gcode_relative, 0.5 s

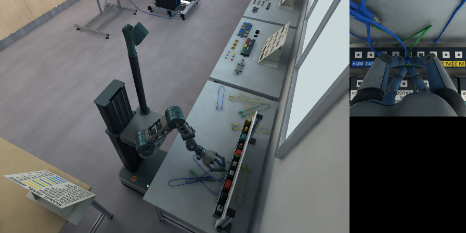R 622 0 96, 87 0 -49, 35 71 61, 14, tips 0 -20 157, 19 0 157, 0 14 155, -14 0 155. Base. Camera 589 -611 1385, -27 53 -81, 90 44 -1

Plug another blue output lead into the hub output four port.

G91 G1 X6.1 Y0.4 Z-3.9 A0.0 B0.0 C0.5 S15.3
M100 (thumb) 0.0 -1.2 -0.4
M100 (index) 3.7 0.0 1.8
